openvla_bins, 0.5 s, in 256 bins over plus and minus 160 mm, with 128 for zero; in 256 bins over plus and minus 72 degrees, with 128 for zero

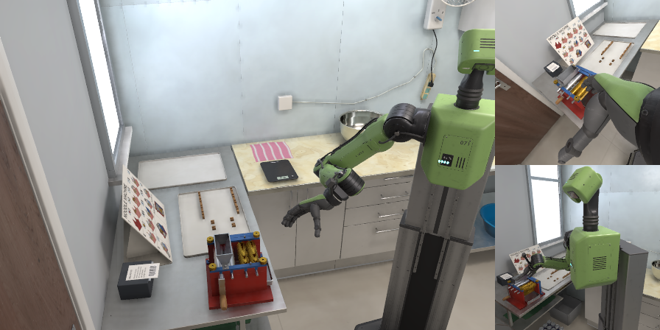R 168 210 1292, -40 90 -16, -60 -12 79, 96, tips 15 -27 114, 21 120 115, 4 121 116, -12 121 112. Base. Camera 1973, -3 -87 -49

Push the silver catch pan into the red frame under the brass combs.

done
